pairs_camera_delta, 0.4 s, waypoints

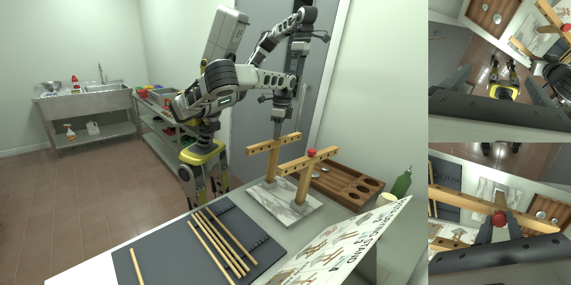R 255 -32 798, 0 90 43, 45 -39 80, 28. L 349 -291 832, 0 90 44, -58 36 -73, 110. Base. Camera 602, 0 -90 -44

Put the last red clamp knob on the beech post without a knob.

R: position x=+0 y=+2 z=+1 rotation rx=+0.0 ry=+44.4 rz=+21.5 grip=-28 | L: position x=+0 y=+0 z=+0 | base forward=+0 left=+0 turn_left=+0.0
